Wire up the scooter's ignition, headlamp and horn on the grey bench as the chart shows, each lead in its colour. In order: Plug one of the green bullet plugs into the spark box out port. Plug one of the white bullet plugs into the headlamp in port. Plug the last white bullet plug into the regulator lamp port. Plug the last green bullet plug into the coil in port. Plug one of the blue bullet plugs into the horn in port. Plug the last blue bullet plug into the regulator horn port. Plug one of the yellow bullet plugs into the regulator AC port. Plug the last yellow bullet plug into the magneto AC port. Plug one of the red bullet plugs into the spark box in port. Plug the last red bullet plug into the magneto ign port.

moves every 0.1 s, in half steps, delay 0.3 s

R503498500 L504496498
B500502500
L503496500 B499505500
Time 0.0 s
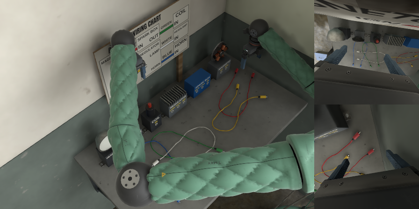C552 R605800543500600500580500560110e688787456 L461738458500600500580500560110e479696333

B497511500
B495517500
B494523500
B493527500
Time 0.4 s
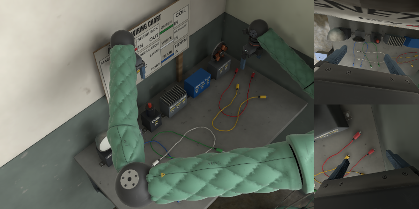C552 R604800542500600500580500560110e687787456 L461738457500600500580500560110e478696332

B492533500
B491537500
B489541500
B488544500
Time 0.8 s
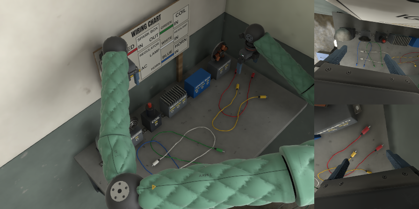C552 R597800533500600500580500560110e681787448 L454738448500600500580500560110e472696324

B488548500
B488550500
B487551500
B486554500
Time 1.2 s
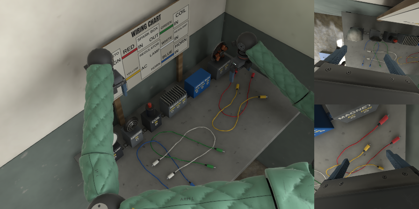C552 R586800519500600500580500560110e671787435 L442738434500600500580500560110e461696311

B486553500
B486554501
B486554500
B487552500
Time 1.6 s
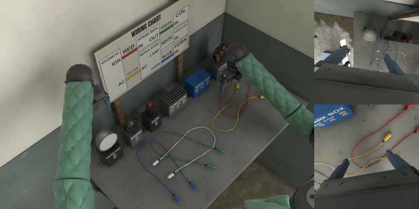C552 R571800501500600500580500560110e656787417 L428738417500600500580500560110e447696293

B487551500
B488547500
B489545500
R504498501 B489542500
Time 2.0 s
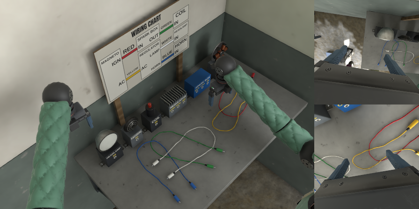C552 R557800483500600500580500560110e642787399 L413738398500600500580500560110e432696275

B490537500
B491533500
B493528500
B494524500
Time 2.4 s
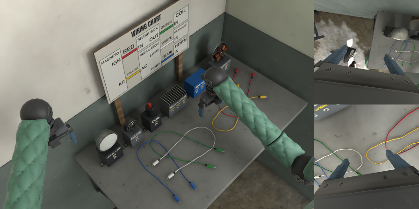C552 R545800468500600500580500560110e629787383 L401738383500600500580500560110e420696260

B496518500
B497512500
B498507500
hold
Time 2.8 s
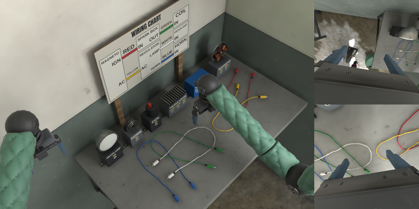C552 R537800459500600500580500560110e621787373 L394738374500600500580500560110e412696250

hold
hold
hold
hold
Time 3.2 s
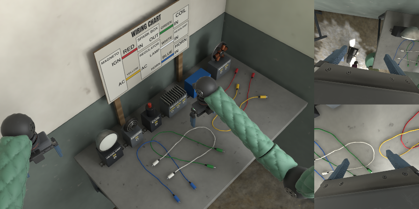C552 R536800457500600500580500560110e619787370 L392738372500600500580500560110e410697247

R504498495502488501500
R506500492502474501492
R509504489503456502500
R511504486503442505486
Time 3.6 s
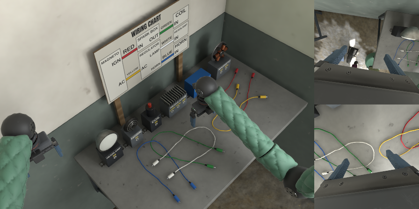C552 R536800457500600500580500561110e619787370 L392738372500600500580500560110e410696247

R514506483502432507500
R512506481502430507494
R510508480502428507500
R510506480501428508493
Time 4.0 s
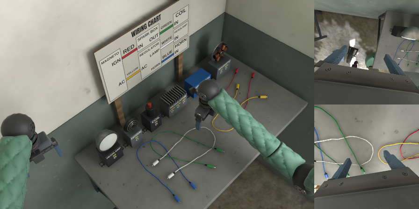C552 R537801454497600502554500584096e628787373 L392738372500600500580500560110e410696247

R510504480499428507500
R510506477498428506494e540482534
R510506477497428508500e535480533
R513506477497426508494e536478536
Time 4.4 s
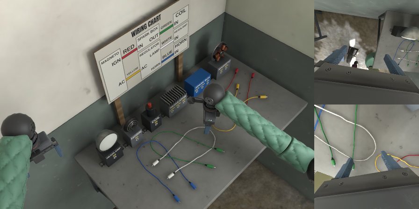C552 R539803450492600501503500600083e642784379 L392738372500600500580500560110e410696247

R514504478497426508500
R513506477495428506494
R513504477493430505500
R514506478493430505494e513474538
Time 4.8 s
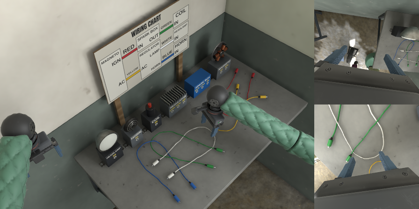C552 R541805445489599494451500587071e653780386 L392738372500600500580500560110e410696247

R514506478493428505500e507474536
R516506477492428504493e503472538
R516504477493428502500e499472540
R517506478493426502494e500462551
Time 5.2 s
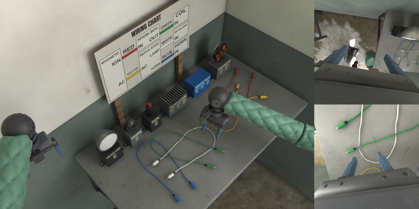C552 R543806440491598484414500551059e660774393 L392738372500600500580500560110e410697247

R516504480492426501500e503444571
R518504481491428498494e500438574
R519506482491428498500
R519506479491428498494e484458549
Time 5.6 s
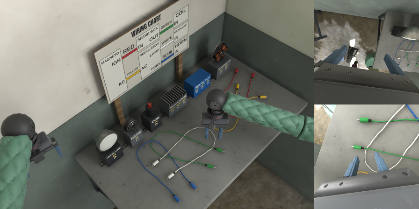C552 R546808435500597477400500499046e664768402 L392738372500600500580500560110e410696247

R518504481494428498500e481448556
R518504484495426496494e478430570
R517504485495432496500e474428569
R516504487495440496500e470432561
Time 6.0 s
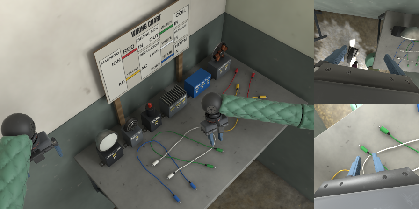C552 R549810431515596475414500448034e665757414 L392738372500600500580500560110e410696247

R513502490495452496500e471450543
R511500493497466498500e474466530
R507498495498482499500e480484515
R504496498500496500497e485496506
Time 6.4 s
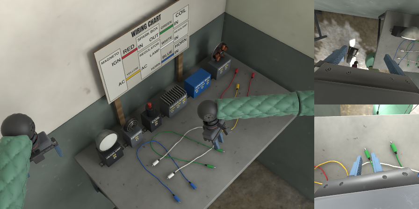C552 R552811428529594483448500414028e662742428 L392738372500600500580500560110e410696247

R503498500500500500497
R503498500
hold
hold
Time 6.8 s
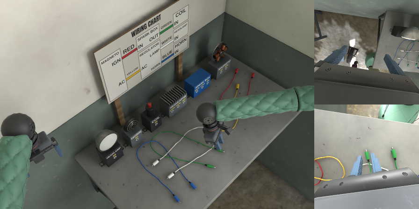C552 R553812427531594486458500409025e661737432 L392738372500600500580500560110e410696247

hold
hold
hold
R504496498
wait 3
R506500499
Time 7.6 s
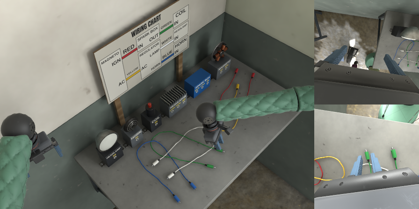C552 R553811427531594486458500409025e661737432 L392738372500600500580500560110e410697247

R506502499499498502500
hold
hold
hold
R503510500502500501500
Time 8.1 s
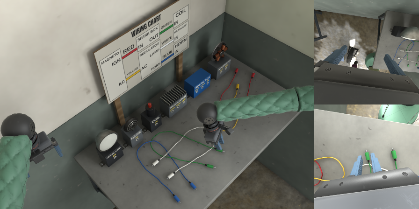C552 R553812427531594486459499409025e661737432 L392738372500600500580500560110e410697247

R503522500
R503530500
R503532500501498498500
R503530500
R503524500
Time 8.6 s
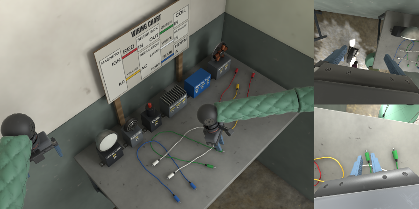C552 R553814427531594486459500409025e661737431 L392738372500600500580500560110e410697247

R503512500
hold
hold
R501498498500500500475
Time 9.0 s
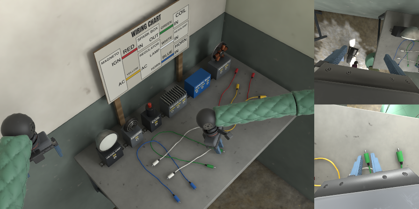C552 R553821427532594487460501408025e660739430 L392738372500600500580500560110e410697247

hold
hold
hold
hold
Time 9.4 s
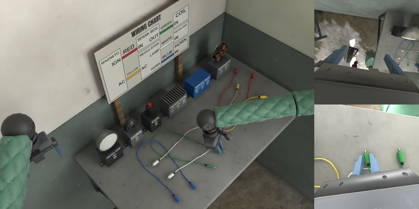C552 R553822427532594487460501408013e659740430 L392738372500600500580500560110e410697247

hold
R481494511
R464484517500502503500
R463442514502506501500
R481404508500514500500e481462528
R494396501500538500500e499452530
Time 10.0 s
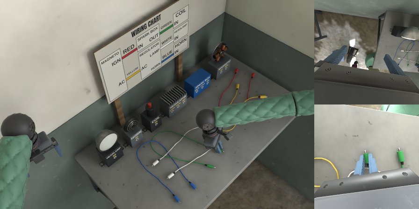C552 R552821428532594487460501408012e658740430 L392738372500600500580500560110e410697247

R500404497499562502500e514468518
R501414493497572500500
R501424493498568499500
R501442496500554500500 L503496500
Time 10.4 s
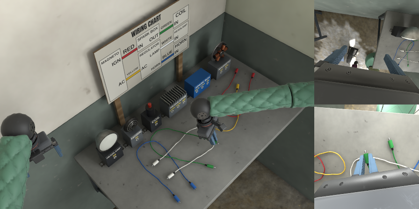C552 R546806430529594483448501415012e656733435 L392738372500600500580500560110e410696247

R500462497500536500500
R500480500498518499500
hold
hold
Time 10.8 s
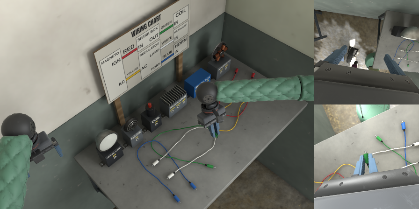C552 R546790429518594471415500448012e662731435 L393738372500600500580500560110e410696246

hold
hold
R504500508502512501500
R501500521502528501500
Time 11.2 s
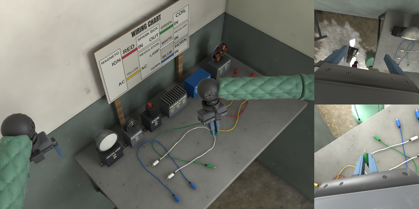C552 R545788429516594469411500455012e663731435 L392738372500600500580500560110e410697247

R499502537499548502500
R497504549499562502500
R498506554500568500500
R499506560502572501500
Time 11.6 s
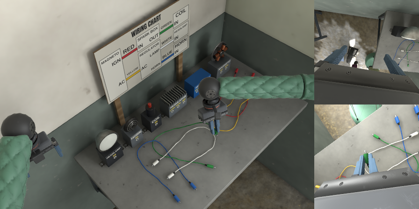C552 R545788431513594469407500463012e665731434 L392738372500600500580500560110e410696247

R496504563502574501500
R498504564502578501500
R497504562500576500500
R497506562499574502500
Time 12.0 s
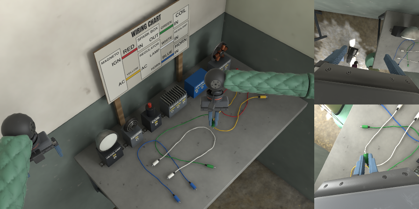C552 R544790443496594466401500511012e670733432 L392738372500600500580500560110e410696246

R496508563502574501500
R498510564502576501500
R499512566502576501500
R501514564500576500500
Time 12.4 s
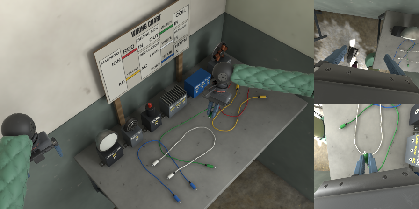C552 R543791456478594473422500562012e675735429 L392738372500600500580500560110e410696246

R501518564500576500500e485516493
R500520561500576500500
R503524561500574500500
R503528558500574500500
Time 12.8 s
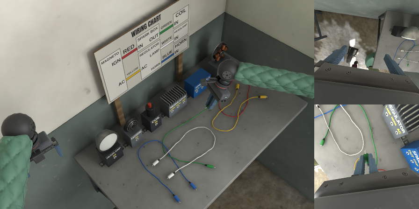C552 R543794471467594488467500594012e678737426 L392738372500600500580500560110e410697247

R501530560503576500500
R502536562501576498500
R495542565500572500500
R488546567500564500500
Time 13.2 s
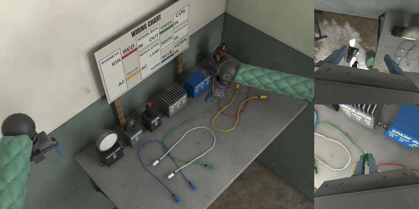C552 R543800484466594507521501598012e676741424 L392738372500600500580500560110e410696247

R482542552501542498500
R479530537501520498500
R486516517
R496502505
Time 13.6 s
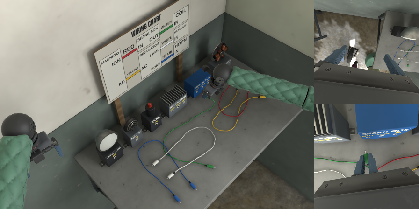C552 R542809498474594522567501574012e666749421 L392738372500600500580500560110e410696247

R503496500502500501500
hold
hold
R498496503
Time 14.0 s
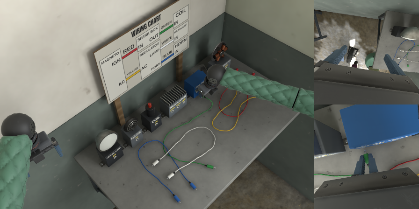C552 R539814503477594525573500568012e659751421 L392738372500600500580500560110e410696246

R492494507
R491494508
R493496509
R491496511
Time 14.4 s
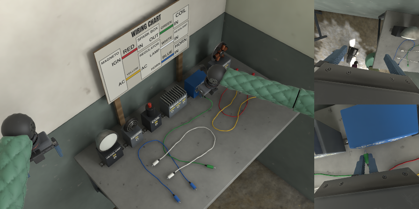C552 R539813503476594525573500568012e659751421 L392738372500600500580500560110e410696246

R490496513502500501500
R484496518506500505500
R481496521508500506500
R484496518
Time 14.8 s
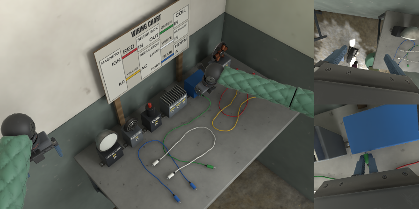C552 R537813505477594525574500568012e656750422 L392738372500600500580500560110e410696246

hold
R493496512505500504500
R498494506503500502500
R499494504
